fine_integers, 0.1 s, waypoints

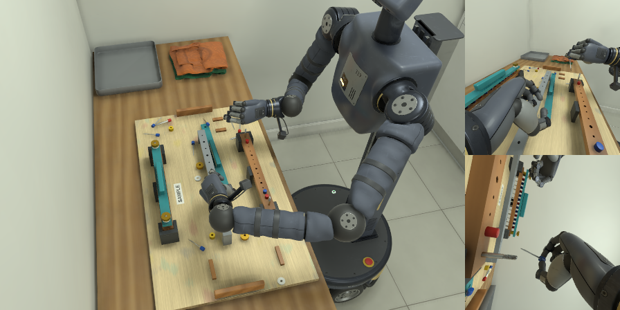R 487 -110 176, 78 -59 -23, 63 70 34, 0, tips 17 35 106, 19 56 108, 7 45 63, -10 43 56, -22 42 51. L 538 125 110, -50 -51 -70, -51 82 -23, 8, tips 18 -30 106, 18 -64 108, 7 -43 74, -10 -41 66, -21 -40 59. Base. Camera 721 911 1143, -16 -65 -75, -97 23 1
48714,-10998,17589,8698,15808,-2071,39,1713,3487,10571,1858,5585,10824,665,4467,6309,-1017,4327,5569,-2203,4203,5064,53752,12505,11027,5553,-23552,5418,839,1756,-3013,10618,1783,-6375,10790,666,-4328,7417,-967,-4056,6626,-2102,-3956,5912,0,0,0

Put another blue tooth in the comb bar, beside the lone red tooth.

47301,-9205,18226,7572,14967,-2399,0,1794,4556,10062,2065,4503,10230,666,4476,6311,-1030,4355,5557,-2164,4203,5058,53759,12495,11020,5559,-23555,5414,859,1749,-3020,10617,1853,-6371,10790,666,-4334,7433,-971,-4068,6610,-2116,-3955,5881,2,0,-7
